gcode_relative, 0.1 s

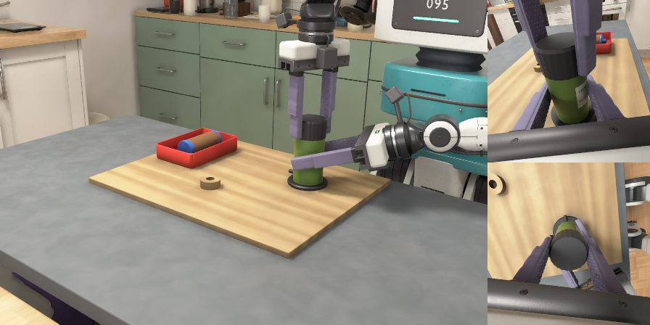R 478 -76 125, 0 0 -100, -96 28 0, 59. L 483 -87 64, 36 -88 -31, -93 -38 0, 57. Base. Camera 1311 499 431, -70 -62 -35, -67 74 1

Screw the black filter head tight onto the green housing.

T1 G91 G1 X0.0 Y0.0 Z0.0 A0.0 B-0.2 C-0.7 S49.0
T2 G91 G1 X-0.6 Y-0.3 Z0.0 A0.0 B0.0 C0.3 S47.4
